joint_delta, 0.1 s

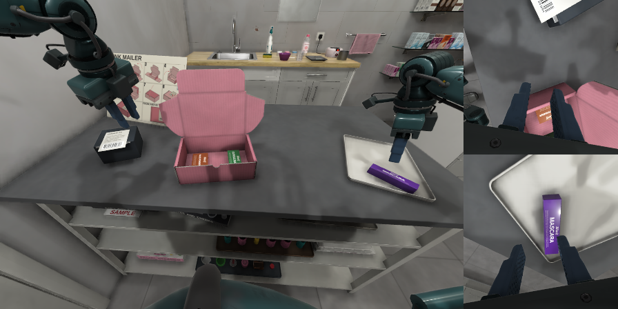R joints 102 72 -92 86 -94 112 -30, 418 -501 106, -17 -17 -97, 67 -74 1, 41. L joints 136 34 -125 90 -64 75 -75, 527 197 200, 25 0 -97, 84 -50 22, 26. Torso joints 315. Camera 114 -11 395, 77 -10 -63, -12 -99 0

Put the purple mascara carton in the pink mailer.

R495514504445498505537500 L500501500500500500499500
